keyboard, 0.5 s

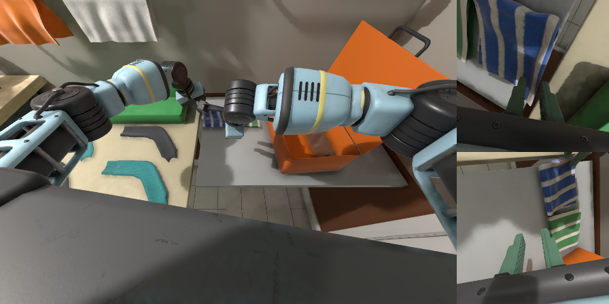R 6 394 358, -10 87 48, -2 -48 88, 26. L -124 487 553, 31 93 19, -93 34 -12, 20. Base. Head 9 57. Camera 1306, 0 84 54, 100 0 0

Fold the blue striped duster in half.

L> d1 f10 w3 l1 x3
